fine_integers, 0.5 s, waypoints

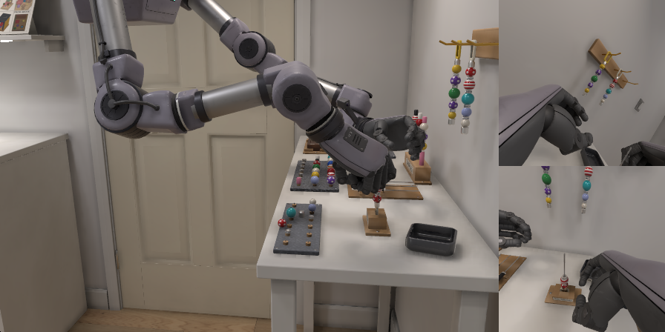R 542 -329 88, 4 44 -90, 97 -25 -7, 6, tips 15 31 108, 22 61 109, 5 44 73, -11 40 65, -27 37 59. L 620 -186 142, 0 -98 -19, -95 6 -29, 21, tips 15 -29 125, 22 -65 126, 5 -65 125, -12 -65 122, -32 -65 109. Base. Camera 481 -1140 338, -17 95 -25, 99 17 -2
54228,-32883,8809,-22056,-16870,-4395,611,1541,3092,10801,2211,6052,10928,500,4355,7335,-1133,4016,6533,-2701,3740,5886,61967,-18638,14184,11683,-15933,13088,2071,1526,-2903,12466,2204,-6476,12552,500,-6472,12537,-1238,-6506,12177,-3186,-6515,10929,0,0,0

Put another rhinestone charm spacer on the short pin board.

57238,-30051,8505,-22122,-16888,-4394,427,1560,3298,10794,2211,5959,10935,500,4418,7355,-1133,4015,6634,-2692,3801,5927,61941,-18610,14180,11674,-15938,13077,2040,1528,-2988,12419,2198,-6471,12515,500,-6476,12542,-1265,-6506,12181,-3177,-6546,10928,0,-7,0
